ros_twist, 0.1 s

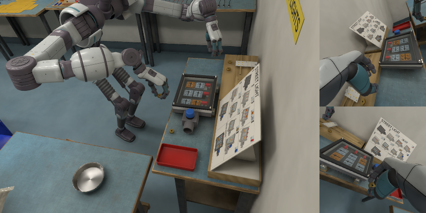R 646 -284 961, 0 0 -100, 99 13 0, 14, tips 21 39 154, 34 73 155, 9 74 154. L 761 142 986, 0 0 -100, -79 62 0, 35, tips 21 -31 153, 34 -86 155, 9 -86 154. Base. Camera 1191 -985 1769, -44 55 -71, 85 52 -12

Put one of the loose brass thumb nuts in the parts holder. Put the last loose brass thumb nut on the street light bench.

right_twist: {linear: {x: 0.000, y: 0.000, z: 0.000}, angular: {x: 0.00, y: 0.00, z: 0.00}}
right_gripper: {position: 0.000}
right_thumb: {thumb_x: 0.000, thumb_y: 0.000, thumb_z: 0.000}
right_index: {index_x: 0.000, index_y: 0.000, index_z: 0.000}
right_middle: {middle_x: 0.000, middle_y: 0.000, middle_z: 0.000}
left_twist: {linear: {x: 0.000, y: 0.000, z: 0.000}, angular: {x: 0.00, y: 0.00, z: 0.00}}
left_gripper: {position: 0.034}
left_thumb: {thumb_x: 0.000, thumb_y: 0.000, thumb_z: 0.000}
left_index: {index_x: 0.000, index_y: 0.000, index_z: 0.000}
left_middle: {middle_x: 0.000, middle_y: 0.000, middle_z: 0.000}
cmd_vel: {linear: {x: 0.039, y: -0.158}, angular: {z: 0.09}}
